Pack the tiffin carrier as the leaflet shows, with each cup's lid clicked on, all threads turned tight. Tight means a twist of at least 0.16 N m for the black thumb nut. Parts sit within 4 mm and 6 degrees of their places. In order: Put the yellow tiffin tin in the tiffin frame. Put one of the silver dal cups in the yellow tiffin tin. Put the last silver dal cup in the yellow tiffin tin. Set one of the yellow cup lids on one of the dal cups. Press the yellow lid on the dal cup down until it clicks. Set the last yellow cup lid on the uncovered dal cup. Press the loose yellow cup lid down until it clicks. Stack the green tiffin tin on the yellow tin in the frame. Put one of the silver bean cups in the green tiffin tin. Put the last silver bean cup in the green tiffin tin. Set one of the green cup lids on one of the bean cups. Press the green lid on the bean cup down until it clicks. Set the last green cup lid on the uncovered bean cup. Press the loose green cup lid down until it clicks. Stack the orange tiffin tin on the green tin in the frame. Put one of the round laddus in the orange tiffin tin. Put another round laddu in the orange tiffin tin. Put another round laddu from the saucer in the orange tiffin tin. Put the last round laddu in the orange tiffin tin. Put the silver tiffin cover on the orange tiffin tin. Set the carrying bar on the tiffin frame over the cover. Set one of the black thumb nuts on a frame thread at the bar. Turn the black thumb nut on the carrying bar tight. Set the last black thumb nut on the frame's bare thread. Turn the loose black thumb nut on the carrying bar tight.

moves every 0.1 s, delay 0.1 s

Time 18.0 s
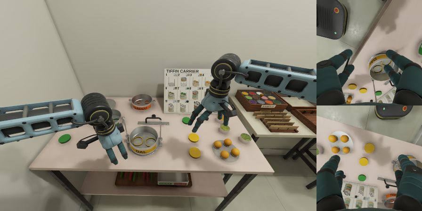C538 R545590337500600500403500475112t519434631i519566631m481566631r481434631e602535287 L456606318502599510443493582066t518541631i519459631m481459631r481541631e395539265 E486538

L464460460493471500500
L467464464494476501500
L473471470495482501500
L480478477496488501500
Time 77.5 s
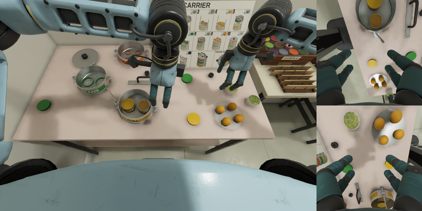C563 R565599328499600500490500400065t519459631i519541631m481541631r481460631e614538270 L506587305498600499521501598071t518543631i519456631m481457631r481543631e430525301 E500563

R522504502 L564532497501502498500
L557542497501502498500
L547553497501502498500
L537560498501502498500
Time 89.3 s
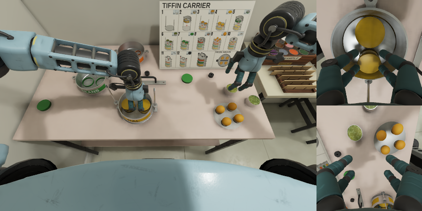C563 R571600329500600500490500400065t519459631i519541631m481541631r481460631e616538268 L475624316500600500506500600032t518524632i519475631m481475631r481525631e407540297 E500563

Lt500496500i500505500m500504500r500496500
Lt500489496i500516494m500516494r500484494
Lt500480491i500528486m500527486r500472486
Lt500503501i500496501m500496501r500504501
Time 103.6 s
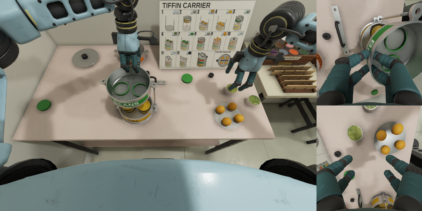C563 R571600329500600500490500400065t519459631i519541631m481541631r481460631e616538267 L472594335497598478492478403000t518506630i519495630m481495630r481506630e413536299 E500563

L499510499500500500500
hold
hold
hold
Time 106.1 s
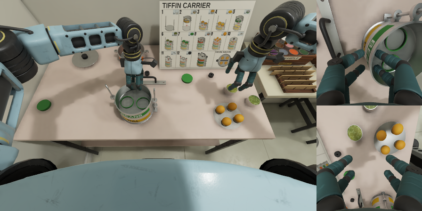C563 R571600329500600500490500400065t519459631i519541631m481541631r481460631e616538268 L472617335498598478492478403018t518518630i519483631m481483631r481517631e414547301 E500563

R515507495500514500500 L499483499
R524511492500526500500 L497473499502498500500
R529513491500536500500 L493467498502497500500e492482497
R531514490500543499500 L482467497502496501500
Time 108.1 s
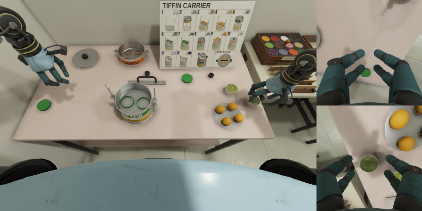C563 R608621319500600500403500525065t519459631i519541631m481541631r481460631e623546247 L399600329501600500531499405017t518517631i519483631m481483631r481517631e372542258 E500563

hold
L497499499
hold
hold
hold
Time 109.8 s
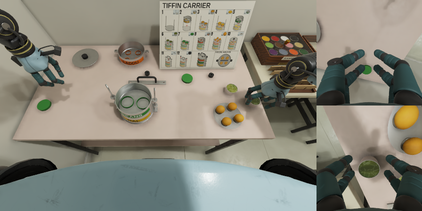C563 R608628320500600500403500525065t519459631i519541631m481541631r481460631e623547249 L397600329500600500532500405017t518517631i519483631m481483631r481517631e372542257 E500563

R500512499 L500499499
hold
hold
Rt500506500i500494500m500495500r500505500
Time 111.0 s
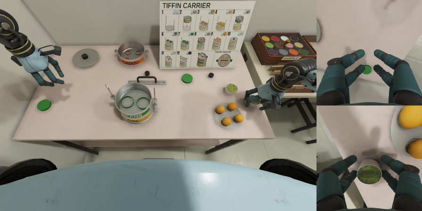C563 R608632320500600500403500525042t519470630i519528630m481533631r481467631e623547250 L397600329500600500532500405017t518517631i519483631m481483631r481517631e372542257 E500563

Rt500498501i500506501m500497500r500503500
Ri500513503
Rm500496500
Rr500505500
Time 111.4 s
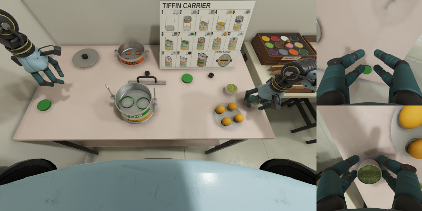C563 R608632320500600500403500525040t519471631i519527631m481533631r481467631e623547251 L397600329500600500532500405017t518517631i519483631m481483631r481517631e372542257 E500563

Rm500494500
Rr500506499
Rm500493499r500507499
Rm500493499
Rm500492499r500508499
hold
R500500499m500491499r500509499
Rr500510499
Rm500490498
Rr500511498
hold
Rm500489498r500512498
hold
R501495499m500488498r500512498
R501487499m500487498r500513498
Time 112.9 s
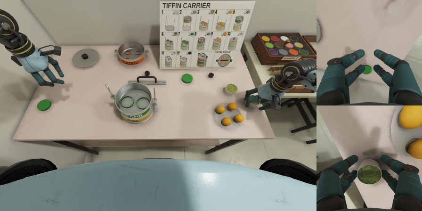C563 R608632320500600500403500525043t519470631i519530631m481533631r481468631e623547250 L397600329500600500532500405017t518517631i519483631m481483631r481517631e372542257 E500563

R495479499500499501500
R485474499500497501500r500514497
R471472499500494500500m500486497
R457470499500490500500
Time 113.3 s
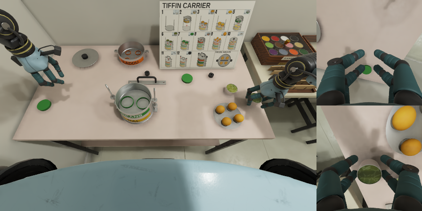C563 R604625320500600500402500522043t519470631i519530631m481533631r481468631e623547249 L397600329500600500532500405017t518517631i519483631m481483631r481517631e372542257 E500563

R445470498500487500500m500485497r500515497e497492513 Le501500501
R437470498500484500500e495491520
R434471497500482500500m500484497
R432472497500480500500r500516497
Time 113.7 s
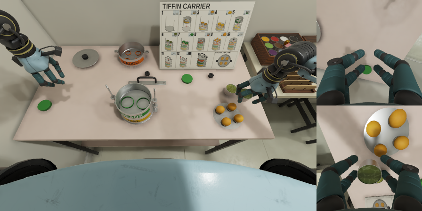C563 R585616319501600500400500506043t519470631i519530631m481533631r481468631e622545254 L397601329500600500532500405017t518517631i519483631m481483631r481517631e372543257 E500563

R432471497500478501500m500483497
R432472497499477501500m500483496e483486540
R432472498499476501500m500482496r500517496e480483543
R432472498500476500500e475481545
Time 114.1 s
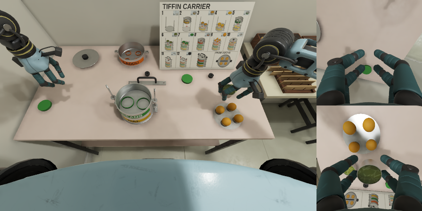C563 R563607319500600500402500481043t519470631i519530631m481532631r481468631e617541266 L397601329500600500532500405017t518517631i519483631m481483631r481517631e372543257 E500563

R433472497500475500500m500482496r500518496e471482545 Le502497501
R434473497500474501500m500481496e466482544
R435473497500474501500r500519496
R435474497500474501500
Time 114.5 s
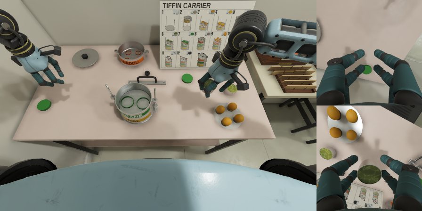C563 R542598318501600500411501454043t519470631i519530631m481532631r481468631e607534280 L397600329500600500532500405017t518517631i519483631m481483631r481517631e372542256 E500563

R435474497500474501500m500480495
R435473498500475501500r500520495
R435473498500475501500m500479495
R435473498500475501500
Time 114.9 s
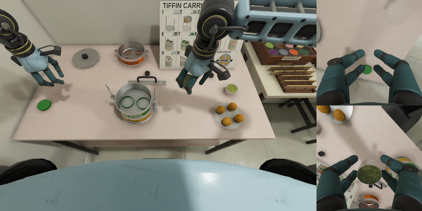C563 R521589318501600500428501431043t519470631i519530631m481532631r481468631e592530292 L397600329500600500532500405017t518517631i519483631m481483631r481517631e372542256 E500563

R434473497500474501500r500521495
R433473497500474501500m500478495
R432475497500475501500e437488516
R431479497500476501500r500522495
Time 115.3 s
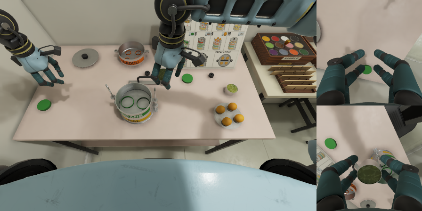C563 R499581317501600500451500413043t519470631i519530631m481532631r481468631e573526300 L397600329500600500532500405017t518517631i519483631m481483631r481517631e372542256 E500563

R432489497500478501500m500477494
R434500497500480502500r500523494
R442517498501482502500
R452534499501483502500m500476494
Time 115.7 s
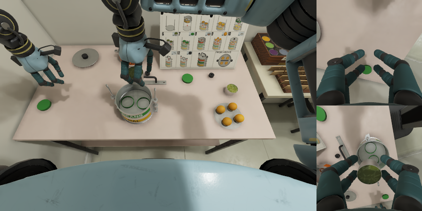C563 R477579317501600499473500404043t519470631i519530631m481532631r481468631e552525302 L397600329500600500532500405017t518517631i519483631m481483631r481517631e372542256 E500563

R465548499501485501500r500524494
R478556499501487501500
R489553499501490501500m500475494
R496545500501493501500r500525493
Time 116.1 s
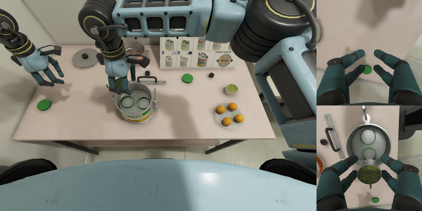C563 R468596316501600500488500401043t519470631i519530631m481532631r481468631e543534302 L397600329500600500532500405017t518517631i519483631m481483631r481517631e373542256 E500563

R499531500m500475493
hold
Rm500474493r500526493
hold
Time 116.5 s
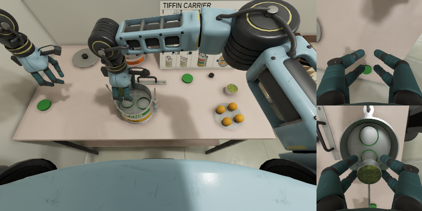C563 R467604317500600500492500400043t519470631i519530631m481532631r481468631e542537303 L397600329500600500532500405017t518517631i519483631m481483631r481517631e372542256 E500563

R502500499
Rm500473492r500527492
R502501499
R501506499r500528492
R501513499
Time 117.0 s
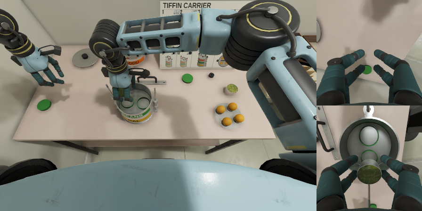C563 R467604317500600500491500400043t519470631i519530631m481532631r481468631e542537303 L397600329500600500532500405017t518517631i519483631m481483631r481517631e372542256 E500563

R501521499m500472492
R501526500
R501527499r500529491
R502524499500500501500m500471491
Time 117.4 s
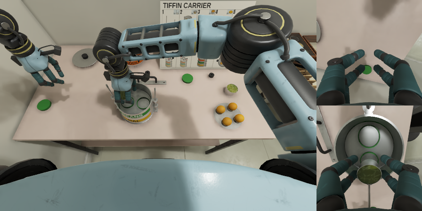C563 R467611317500600500491500400043t519470631i519530631m481532631r481468631e541541303 L397600329500600500532500405017t518517631i519483631m481483631r481517631e372542256 E500563

R501519499
R501515499r500530491
R501509499
Rt500493500i500506500m500476493r500525493
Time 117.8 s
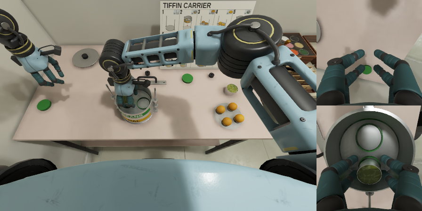C563 R467618317500600500491500400043t519470631i519530631m481532631r481468631e541544303 L397600329500600500532500405017t518517631i519483631m481483631r481517631e372542256 E500563

Rt500488500i500512500m500483496r500518496
Rt500489500m500485496r500516496
Rm500486497r500514497
Rm500488497r500512497
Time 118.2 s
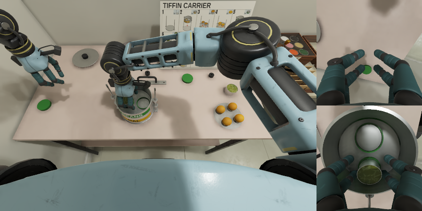C563 R467618317499600500491500400064t519459631i519540631m481532631r481468631e541544303 L397600329500600500532500405017t518517631i519483631m481483631r481517631e372542256 E500563

Rm500490498r500510498
Rm500491498r500508498
Rm500493499r500507499
Rm500495499r500505499
Rm500496499r500503499
Rm500498500r500502500
Rm500499500r500500501
Rm500501500r500499500
Rm500503500r500497500
Rm500504500r500496500
Rm500505500r500494500
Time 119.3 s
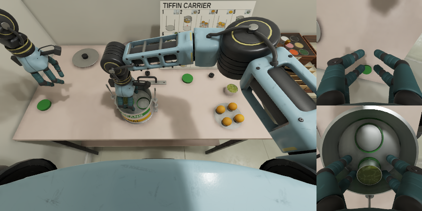C563 R467618317500600500491500400067t519458631i519541631m481535631r481465631e541545303 L397600329500600500532500405017t518517631i519483631m481483631r481517631e372542256 E500563

Rm500506500r500494500
hold
hold
hold
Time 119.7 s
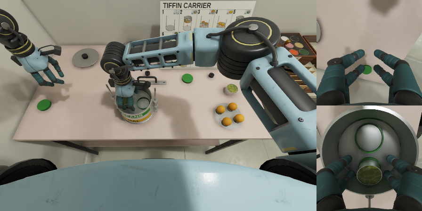C563 R467618317500600500491500400067t519458631i519541631m481541631r481459631e541545303 L397600329500600500532500405017t518517631i519483631m481483631r481517631e372542256 E500563

hold
hold
hold
R502499499
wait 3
R501491499
R501481499t500501500
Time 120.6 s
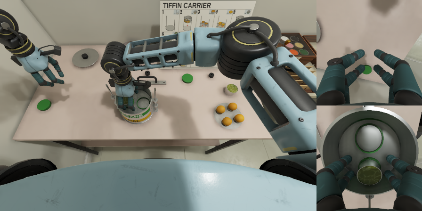C563 R468618317500600500491500400067t519458631i519541631m481541631r481459631e541544303 L397600329500600500532500405017t518517631i519483631m481483631r481517631e372542256 E500563

R502467499500499500500
R503455499500498500500
R508444500500496500500
R514439501500494500500
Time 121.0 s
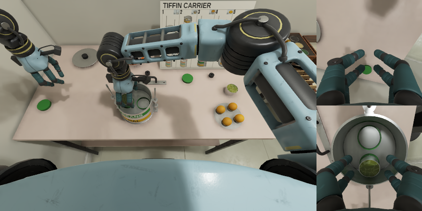C563 R468607317499600500493500400066t519459631i519541631m481541631r481459631e543538303 L397600329500600500532500405017t518517631i519483631m481483631r481517631e372542256 E500563

R525441504500492500500
R536449507500490500500
R549462510500490500500
R558476511499489499500
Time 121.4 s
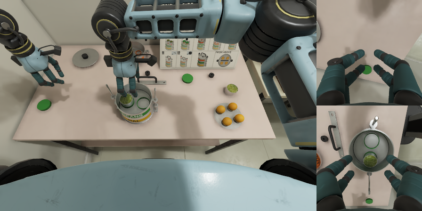C563 R476589319499600501502501400066t519459631i519541631m481541631r481459631e554530303 L397600329500600500532500405017t518517631i519483631m481483631r481517631e373542256 E500563

R565490513499488499500
R568502513499487499500
R569510514500486499500
R569515514500486499500
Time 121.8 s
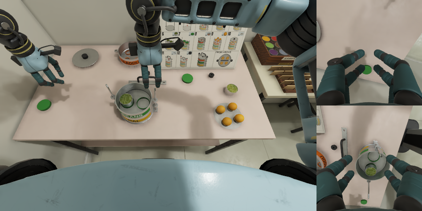C563 R496586323499600500515500401066t519459631i519541631m481541631r481459631e573530301 L397600329500600500532500405017t518517631i519483631m481483631r481517631e372542256 E500563

R569518514500486499500
R568518513499486499500
R568518513500485499500e547510477
R568518513500485499500e545509474
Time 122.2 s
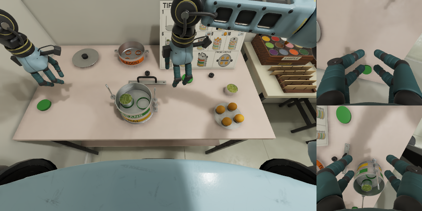C563 R518591328499600500531500405066t519459631i519541631m481541631r481459631e590534295 L397600329500600500532500405017t518517631i519483631m481483631r481517631e372542256 E500563

R568518513500485500500
R567518513500486500500
R567519513500486499500
R567519513500486499500
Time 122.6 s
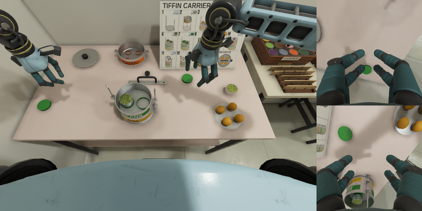C563 R539597333499600500546500411066t519459631i519541631m481541631r481459631e603538286 L397600329500600500532500405017t518517631i519483631m481483631r481517631e372542256 E500563

R567518513500486499500
R567518513500487499500
R567519514501488499500
R566520514501489500500
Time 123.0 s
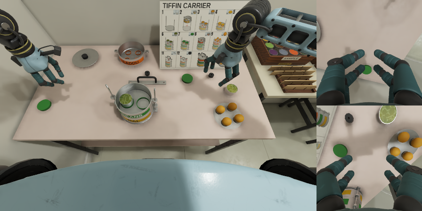C563 R561603337499600499559500419066t519459631i519541631m481541631r481459631e610542278 L397600329500600500532500405017t518517631i519483631m481483631r481517631e372542256 E500563

R565523513501490500500e511507484
R562524512500490500500e507504489
R554527510500492499500e505505494
R543528508501494499500
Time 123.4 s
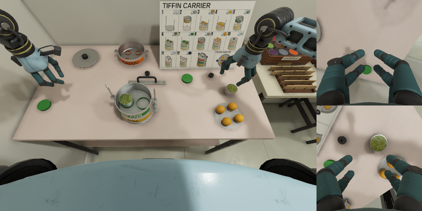C563 R582611342499600499568500427066t519459631i519541631m481541631r481459631e613544273 L397600329500600500532500405017t518517631i519483631m481483631r481517631e372542256 E500563

R527528505501496499500
R514525503
R505517501
hold
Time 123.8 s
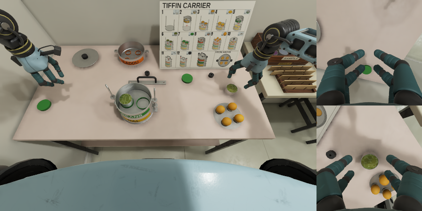C563 R591620344499600500572500430066t519459631i519541631m481541631r481459631e613546273 L397600329500600500532500405017t518517631i519483631m481483631r481517631e372542256 E500563

hold
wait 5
R499499499
hold
hold
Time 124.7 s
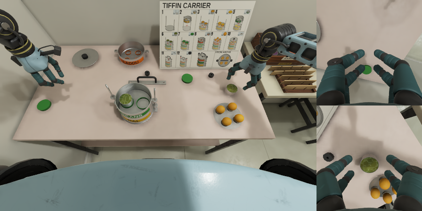C563 R591621344500600500572500430066t519459631i519541631m481541631r481459631e613546273 L397600329500600500532500405017t518517631i519483631m481483631r481517631e372542256 E500563

R500500499
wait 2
R500507498
R500515498
R500523498
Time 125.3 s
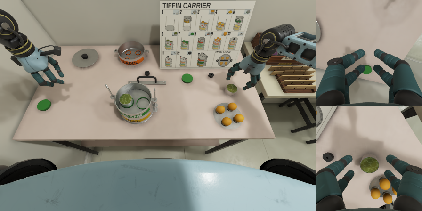C563 R591622344500600500572500430066t519459631i519541631m481541631r481459631e613547273 L397600329500600500532500405017t518517631i519483631m481483631r481517631e372542256 E500563

R500525498
R500523498
R500518498
R500511499
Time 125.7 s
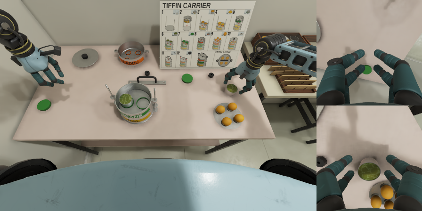C563 R591631344500600500572500430066t519459631i519541631m481541631r481459631e612550275 L397600329500600500532500405017t518517631i519483631m481483631r481517631e372542256 E500563

hold
hold
R500500499t500506500i500494500m500493500r500506500
Rt500502500i500497500m500497500r500503500
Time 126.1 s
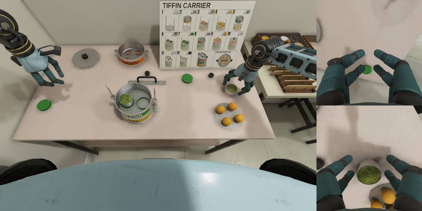C563 R591632344500600500572500430066t519459631i519541631m481541631r481459631e612550275 L397600329500600500532500405017t518517631i519483631m481483631r481517631e372542256 E500563

Rt500507500i500489500m500489500r500511500
Ri500495500m500495500r500505500
Rt500505500i500495500m500495500r500505500
Rt500501500
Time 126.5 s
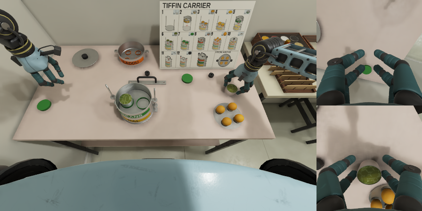C563 R591632344500600500572500430050t519467631i519533631m481534631r481466631e612550275 L397600329500600500532500405017t518517631i519483631m481483631r481517631e372542256 E500563

Rt500506499i500490499m500489499r500511499
Rt500511498i500481496m500480496r500520496
Rt500514497i500477494m500476494r500524494
Rt500498501i500505501m500498500r500503500
hold
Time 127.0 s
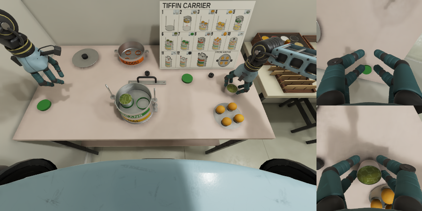C563 R591632344500600500572500430021t519478629i519515628m481532631r481468631e612550275 L397600329500600500532500405017t518517631i519483631m481483631r481517631e372542256 E500563

hold
Rm500496500r500505500
Rm500495500
Rr500506500
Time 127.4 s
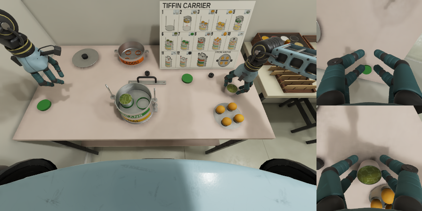C563 R591632344500600500572500430044t519470631i519530631m481533632r481467632e612550275 L397600329500600500532500405017t518517631i519483631m481483631r481517631e372542256 E500563

Rm500494500r500506499
Rr500507499
R500495499m500493499
R500487499r500507499
R495478498500498500500m500492499r500508499
R486472495500495500500m500491499
R473468492500491500500r500509499
